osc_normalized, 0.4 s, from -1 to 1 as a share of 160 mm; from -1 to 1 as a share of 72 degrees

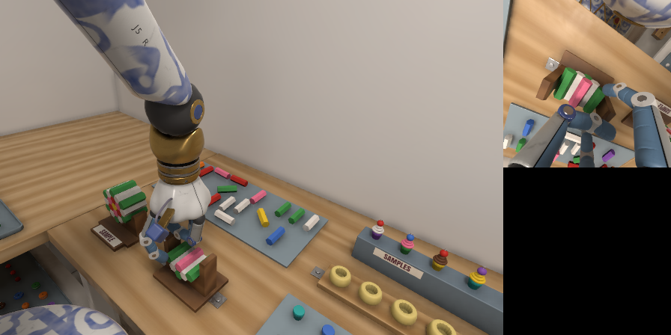R 362 14 883, 0 0 -100, 15 99 0, 50, tips 0 29 103, 30 18 147, -32 17 147. Base. Camera 81 -240 1252, 79 39 -48, 47 -88 7

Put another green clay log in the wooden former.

[0.000, 0.000, 0.000, 0.000, 0.000, 0.000, 0.21, 0.000, 0.000, 0.000, 0.069, 0.020, 0.007, -0.071, 0.020, 0.008, 0.000, 0.000, 0.000]
